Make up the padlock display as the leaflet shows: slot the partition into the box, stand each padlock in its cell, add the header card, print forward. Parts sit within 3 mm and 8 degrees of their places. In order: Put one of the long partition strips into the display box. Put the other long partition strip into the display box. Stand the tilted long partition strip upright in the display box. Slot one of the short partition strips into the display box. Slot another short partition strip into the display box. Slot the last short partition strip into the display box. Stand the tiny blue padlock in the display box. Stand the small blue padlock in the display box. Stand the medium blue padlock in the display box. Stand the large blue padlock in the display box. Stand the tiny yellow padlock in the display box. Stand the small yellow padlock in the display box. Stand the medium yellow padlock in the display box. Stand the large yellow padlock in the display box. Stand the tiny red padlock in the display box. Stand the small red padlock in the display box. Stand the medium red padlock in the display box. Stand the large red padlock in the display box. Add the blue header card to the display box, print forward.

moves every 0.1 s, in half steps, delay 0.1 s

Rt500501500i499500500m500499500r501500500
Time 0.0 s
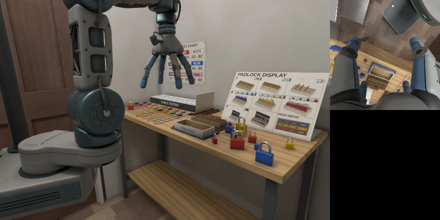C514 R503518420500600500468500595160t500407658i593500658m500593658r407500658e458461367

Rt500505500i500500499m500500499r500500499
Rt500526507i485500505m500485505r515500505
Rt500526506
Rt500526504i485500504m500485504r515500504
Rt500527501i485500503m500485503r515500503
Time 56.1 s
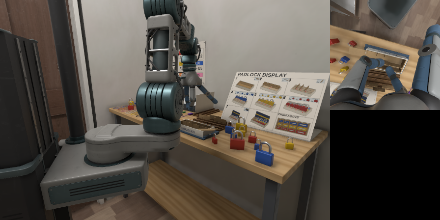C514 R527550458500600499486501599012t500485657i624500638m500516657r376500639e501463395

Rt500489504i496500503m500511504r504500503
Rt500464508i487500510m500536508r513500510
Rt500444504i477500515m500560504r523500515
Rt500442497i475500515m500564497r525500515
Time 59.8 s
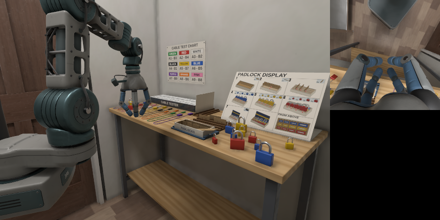C514 R467550442500600499486501599025t500478658i523500658m500522657r478500658e441463379

hold
hold
R522502497502516502500t500503500i496500500m500497500r503500500 B500500500
R546504493506534504500t500505498i491500497m500492497r509500497
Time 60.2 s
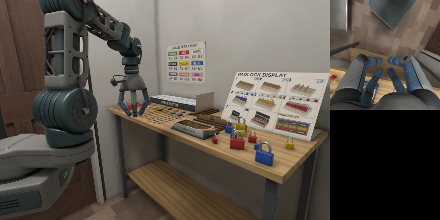C514 R467550442500600499485501599025t500478658i523500658m500522657r478500658e441463379

R567506489510548505500t500502500i497500500m500498500r503500500
R577506487512554505500t500506497i490500495m500490495r510500495
R583506488512558503500t500498501i501500501m500502501r498500501
R583506488512560503500t500499501i503500501
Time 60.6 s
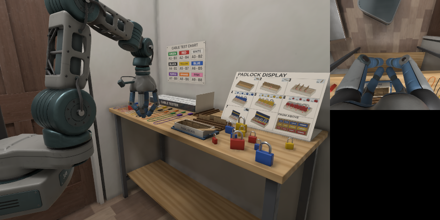C514 R480551441497600506517495598015t500482656i516500656m500517656r484500656e445464379

R583506488514560501500
R583508486514560499500i503500501
R581506486514560497500
R581506488514560495500
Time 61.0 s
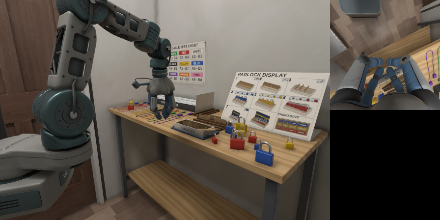C514 R498553438501599516558487580018t500481657i519500657m500518657r482500657e451465378

R581506486514560495500
R581506486512560493500
R579508489511560491500
R580508491511560489500
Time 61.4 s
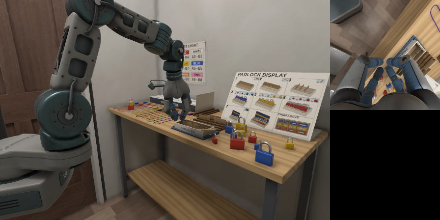C514 R515554436512597522586479546019t500481657i519500657m500519657r482500657e455466378

R580506491509560489500
R574506491507556489500
R556514494505546490500
R538518497503532490500
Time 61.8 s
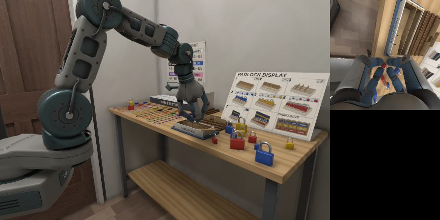C514 R532556433528594520596471504019t500481657i519500657m500519657r482500657e459468382

R518520499507516481500
R504518500512504471500
R496518496514498467500
R494518498514496467500
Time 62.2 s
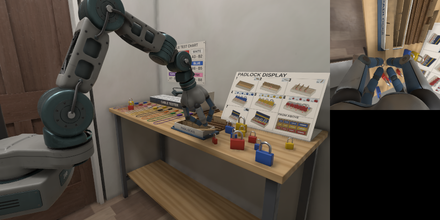C514 R538560433542588520591460487019t500481657i519500657m500519657r482500657e459468382

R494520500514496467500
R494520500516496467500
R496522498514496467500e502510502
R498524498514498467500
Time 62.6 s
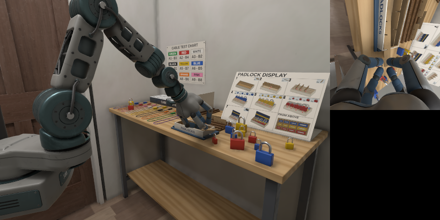C514 R538563433561573530579441484019t500481657i519500657m500519657r482500657e456468381

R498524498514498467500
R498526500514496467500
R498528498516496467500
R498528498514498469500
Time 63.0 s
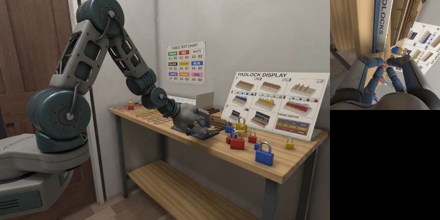C514 R538568433576553538563426478019t500481657i519500657m500519657r481500657e459472386

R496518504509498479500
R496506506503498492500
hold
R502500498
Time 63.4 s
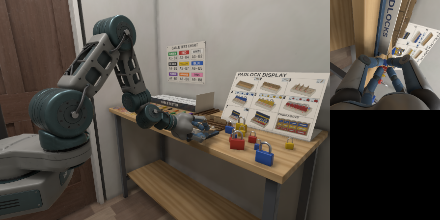C514 R538571433582539542553419474019t500481657i519500657m500519657r481500657e464480397

R504500502
R512500505
R521500509
R523500512
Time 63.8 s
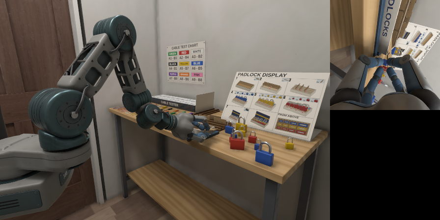C514 R538571433582539542552419474019t500481657i519500657m500519657r481500657e464480397

R521498513
R517498511
R513500507
hold
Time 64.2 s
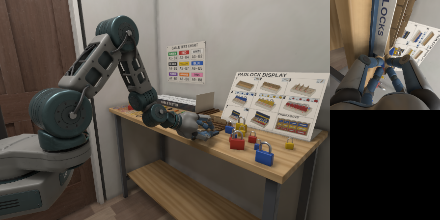C514 R543571436582539542552419474019t500481657i519500657m500519657r481500657e466481396

R502500502
hold
hold
Rt500505500i496500500m500496500r504500500
hold
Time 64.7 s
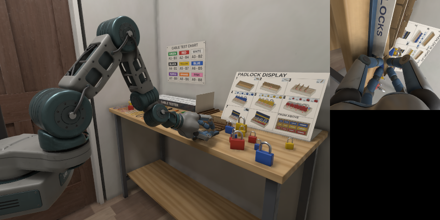C514 R544571437582539542552419474019t500481657i519500657m500519657r481500657e467481396

Rt500505500i496500500m500496500r505500500
Rt500505500i496500500m500496500r505500500
Rt500505500i501500500m500496500r505500500
Rt500501500i501500500m500495500r500500499
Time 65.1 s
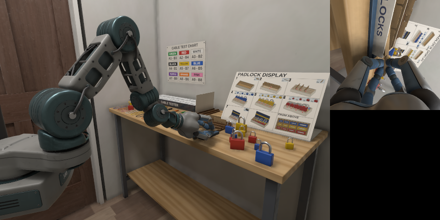C514 R544571437582539542552419474009t500487658i516500658m500515657r486500658e467481396

Rt500502498i495500497m500497498r504500497
Rt500505497i489500495m500493496r509500495
Rt500508495i485500493m500490493r513500493
Rt500507496m500490494
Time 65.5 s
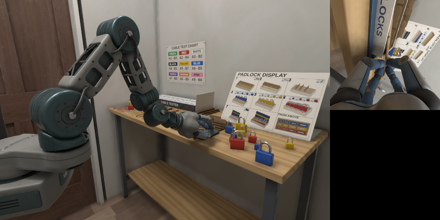C514 R544571437582539542552419474005t500489657i515500657m500513657r487500657e467481396

Ri488500494
hold
hold
R500496500t500510495i482500491m500486492r517500491
R500490500t500512493i479500488m500482489r521500488
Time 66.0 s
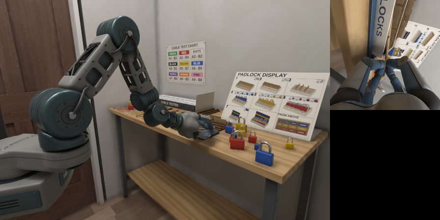C514 R544571437582539542552419474003t500490656i514500657m500512656r488500657e467481396

R500486498t500513493
R500484500i480500488m500482489r520500488
R500478502
R500472500
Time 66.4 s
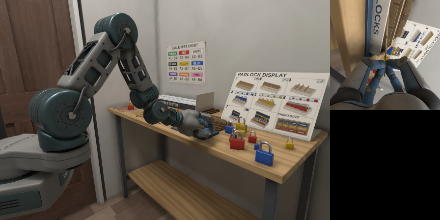C514 R544569437582539542552419474002t500490656i512500656m500511656r489500656e465479394

R500468500
R500464500
R500462500
R500462500
